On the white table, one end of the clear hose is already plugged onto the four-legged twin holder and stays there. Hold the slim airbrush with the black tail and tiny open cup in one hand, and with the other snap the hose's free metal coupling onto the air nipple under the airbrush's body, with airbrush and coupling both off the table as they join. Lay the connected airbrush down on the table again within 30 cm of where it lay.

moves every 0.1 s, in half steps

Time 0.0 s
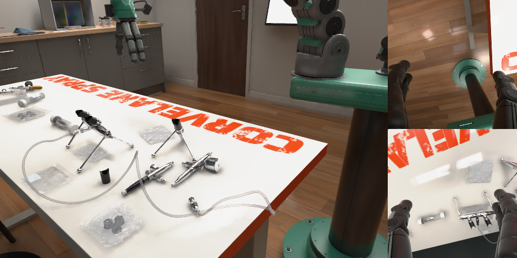C524 R452530460500600500554500416126t500425646i512574647m488574647e509440477 L584518348500600500446500584126t500575645i512426647m488426647e629428387

hold
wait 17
R501500497500502500500 L498500501t500499500i500501500m500501500
R502502490500512500500t500506500i500494500m500494500 L487506501498500501500t500494500i500506500m500506500
R505504481500524500500t500512500i500489500m500489500 L472512501497502503500t500488500i500512500m500512500
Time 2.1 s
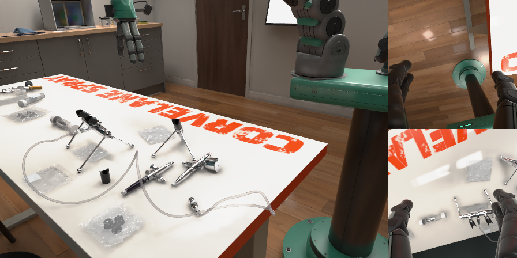C524 R452531459500600500548500412125t500428646i512570647m488570647e510440477 L582519348500600499447500585124t500571646i512430647m488430647e628428387

R508506468500536500500i500489500m500489500 L455518502495504504500t500488500i500512500m500512500
R510506458500548500500t500510499i500490499m500490499 L443522503493504505500t500490500i500511500m500511500
R511508456500554500500t500507500i500489500m500489500 L436524504492504506500t500493500i500511500m500511500
R510508454500554500500t500506500i500489500m500489500 L436526504492504506500t500495500i500511500m500511500
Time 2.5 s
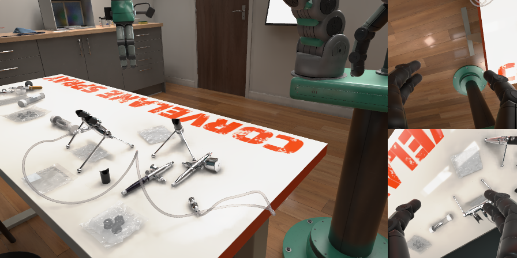C524 R455532450500600500514500401098t500441646i512556647m488556647e511441471 L569524348496600494449503586097t500559646i512444647m488444647e621433388

R510508454500552500500t500505500i500488500m500488500 L439530505492504506500t500495500i500511500m500511500
R510508454500552500500t500506500i500489499m500489499 L439530505492504508500t500494500i500511498m500511498
R510508454498554501500t500507500i500489494m500489494 L438526503492504508500t500493499i500511493m500511493
R510508454498554501500t500508500i500488489m500488489 L436526504492504508500t500492499i500512488m500512488
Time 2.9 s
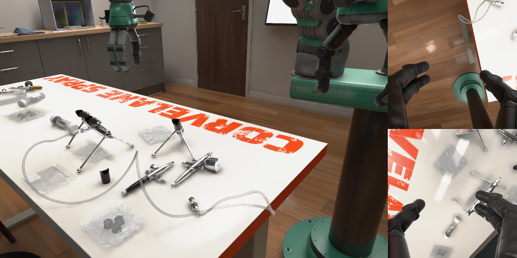C524 R457534440500600500473500404077t500448646i512542644m488542644e512443464 L555530349492599489452505587075t500552646i512459643m488459643e612439390

R511510456500554500500t500509499i500487485m500487485 L437526506492504508500t500491498i500513486m500513486
R511510456500554500500t500509495i500489489m500489489 L439528505492504506500t500491495i500511490m500511490
R511510456500554500500t500509492i500490494m500490494 L438528503492504506500t500491492i500511495m500511495
R510512454500554500500t500509489i500490498m500490498 L437528506492504508500t500490488i500510498m500510498
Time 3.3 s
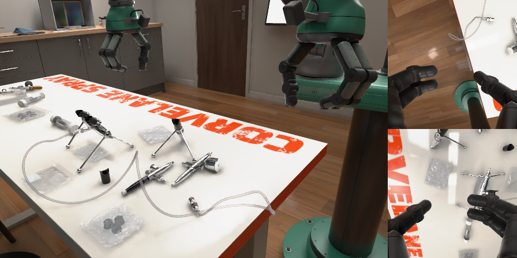C524 R459536430500600501437501423051t500460640i512528631m488528631e513445457 L541535350488598484454508588050t500540639i512473631m488473631e603446391

R510514454498552501500t500512488i500494500m500494500 L439532505492504508500t500488488i500511499m500511499
R510514454498552501500t500510491i500495500m500495500 L440534502492504508500t500490492i500513500m500513500
R512514451498554501500t500508495i500496500m500496500 L444536502494502507500t500492496i500512500m500512500
R512514451498554501500t500506499 L449540503495502504500t500494499i500505500m500505500
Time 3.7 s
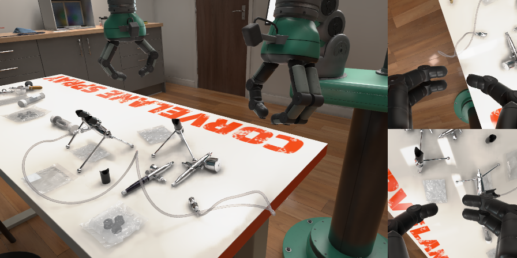C524 R461539419500600500411500454033t500471629i512521631m488521631e513448450 L528543351483597481456510589024t500528629i512486631m488486631e595455392

R512514453500552500500t500506500i500498500m500498500 L449546503495502504500t500495500i500505499m500505499
R510514454500552500500 L449546503496502506500t500492501i500503500m500503500
R512516453500554500500t500504499i500498499m500498499 L453550503496502506500t500488500
R512518453499554498500t500501500i500500499m500500499 L452550501495502504500t500497499i500502499m500502499
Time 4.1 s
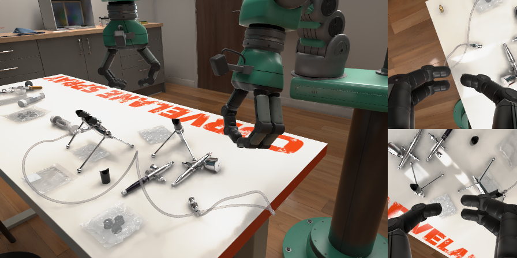C524 R464542409500600501400500493025t500477629i512519630m488519630e514452443 L517553351480596478457512589011t500518630i512490631m488490631e587467391

R512518451497554499500t500501499i500498499m500498499 L451548502495502504500t500492495i500507496m500507496
R512520451498554501500t500502500i500501500m500501500 L451552504495502504500t500496500i500501500m500501500
R514528446501552502500 L453548503495502504500t500495501i500499501m500499501
R514542442500550500500m500501501 L452550501498502505500t500497502
